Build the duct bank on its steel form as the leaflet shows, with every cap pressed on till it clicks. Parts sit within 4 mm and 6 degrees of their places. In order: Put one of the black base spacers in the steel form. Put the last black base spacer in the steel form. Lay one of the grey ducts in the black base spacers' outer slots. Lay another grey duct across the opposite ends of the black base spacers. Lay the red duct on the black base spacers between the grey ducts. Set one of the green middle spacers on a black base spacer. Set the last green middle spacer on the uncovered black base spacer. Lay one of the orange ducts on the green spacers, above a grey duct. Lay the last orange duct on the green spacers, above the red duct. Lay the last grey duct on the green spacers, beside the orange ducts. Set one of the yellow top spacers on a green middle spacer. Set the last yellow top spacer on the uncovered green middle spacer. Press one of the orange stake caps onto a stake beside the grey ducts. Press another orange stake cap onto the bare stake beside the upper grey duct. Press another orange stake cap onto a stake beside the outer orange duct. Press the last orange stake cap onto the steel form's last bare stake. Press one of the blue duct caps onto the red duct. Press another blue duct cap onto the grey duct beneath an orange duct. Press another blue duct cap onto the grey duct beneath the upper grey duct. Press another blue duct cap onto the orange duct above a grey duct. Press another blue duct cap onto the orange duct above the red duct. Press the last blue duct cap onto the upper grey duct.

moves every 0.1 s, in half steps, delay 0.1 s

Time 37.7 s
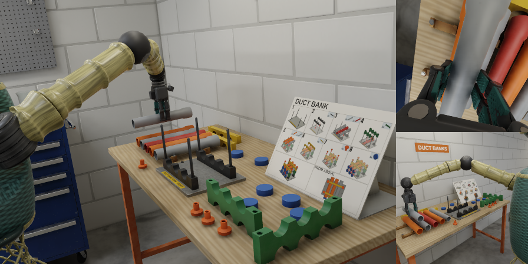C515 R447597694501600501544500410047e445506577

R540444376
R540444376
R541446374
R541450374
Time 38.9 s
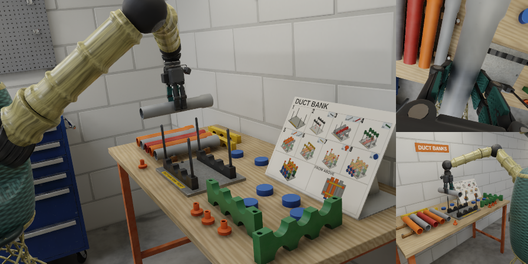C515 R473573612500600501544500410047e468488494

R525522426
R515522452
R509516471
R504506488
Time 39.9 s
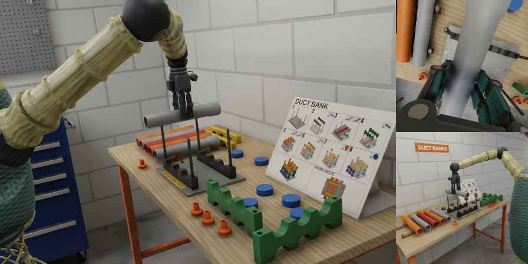C515 R477577599500600500544500410047e470492482

hold
hold
R497516499
R497542499
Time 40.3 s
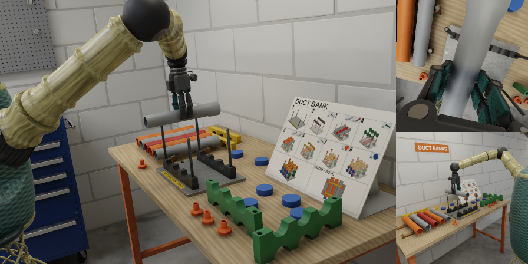C515 R477579599500600500544499410047e470492483

R498574501
R500596500
R500608500
R498602501502500499500
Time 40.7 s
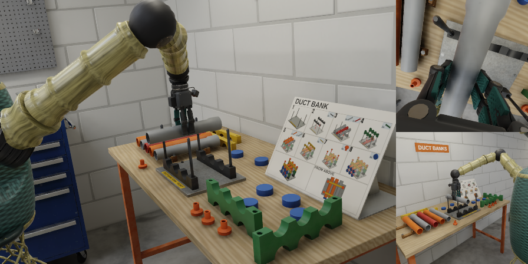C515 R477599599500600499544499410047e474498487

R497588499
R499568498
R498550501
R498538501
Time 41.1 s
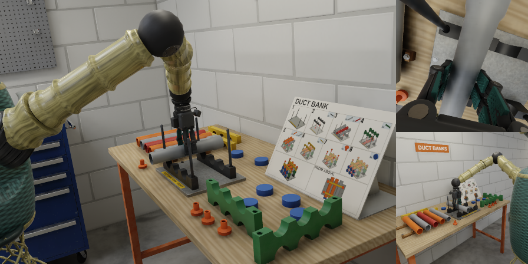C515 R477615599500600500544500410047e477503491

R498526501
R498520501
R498510501
R498502501500500500510
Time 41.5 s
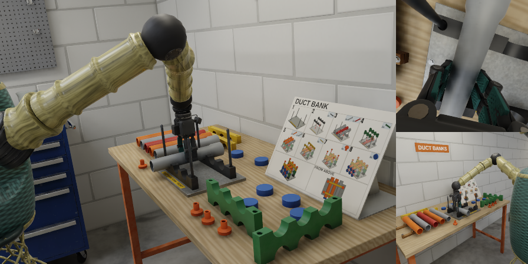C515 R477620599500600500544500410047e478504493

hold
hold
hold
hold
hold
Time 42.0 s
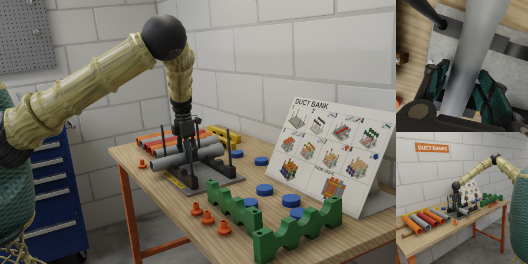C515 R477620599500600500544500410058e478505493

R498480501
R500460500
R499446498
R497442499
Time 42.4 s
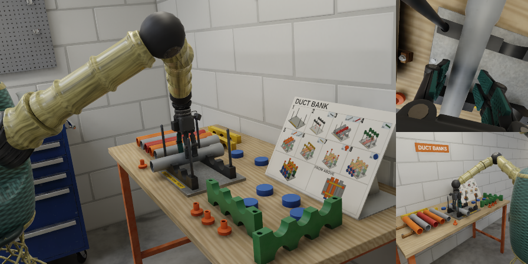C515 R477615599500600500544500410058e477503492

R496446512
R492452532
R482448565
R473442594500500500496
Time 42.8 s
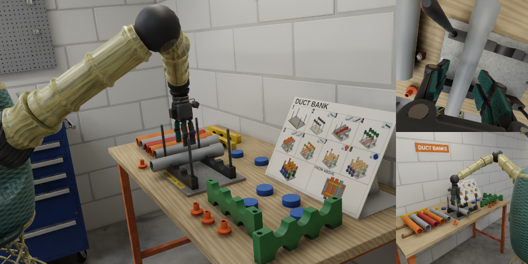C515 R475601606500600500544500410058e474497495

R468450617
R465466626
R465482628
R464490631500500500500
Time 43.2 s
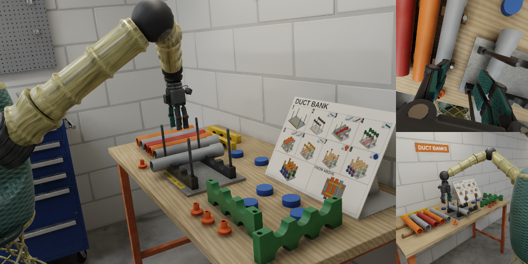C515 R468593633500600499544499410058e468493520

R463498633
R463504633
R464514631
R465524626
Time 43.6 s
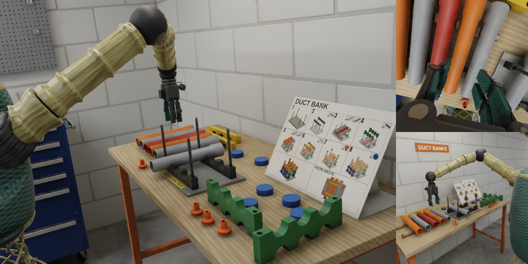C515 R460594662500600499544499410054e460497548

R469540618
R473550606
R479554581
R485550556
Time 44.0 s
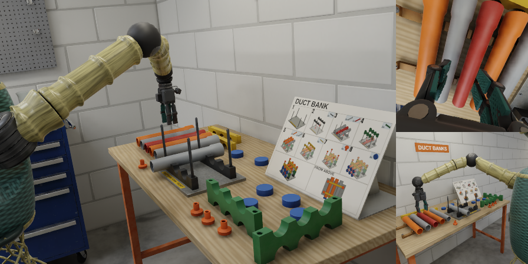C515 R453604685500600499544499410054e452508570

R493538534
R498526518
R500514506
hold
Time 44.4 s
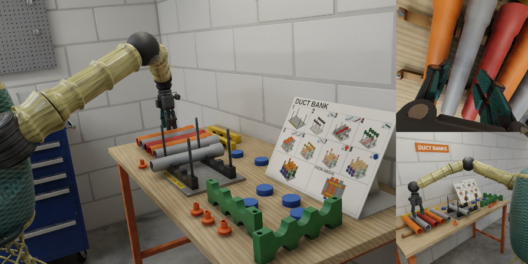C515 R452610690500600499544499410054e451513576

hold
hold
hold
R503500497
hold
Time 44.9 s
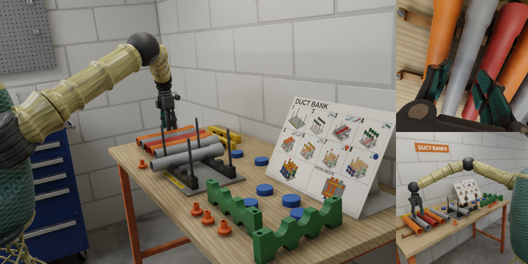C515 R452610689501600500544499410054e451513576

hold
hold
R501512502
R501528502
